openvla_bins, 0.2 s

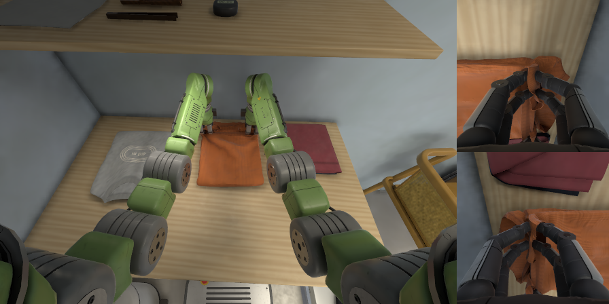R 101 -100 854, 0 45 89, 0 89 -45, 0, tips 18 -9 147, 18 7 148, -18 5 147, -18 -12 147. L -95 -101 853, 0 45 89, 0 -89 45, 0, tips 18 7 144, 18 -4 146, -18 -4 147, -18 11 147. Base. Head 0 54. Camera 714, 0 -58 -82

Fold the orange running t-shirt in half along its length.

128 129 137 122 127 129 0 128 128 128 128 128 128 128 128 128 128 128 128 128 129 137 122 128 128 0 128 128 128 128 128 128 128 128 128 128 128 128 128 128 128 128 128
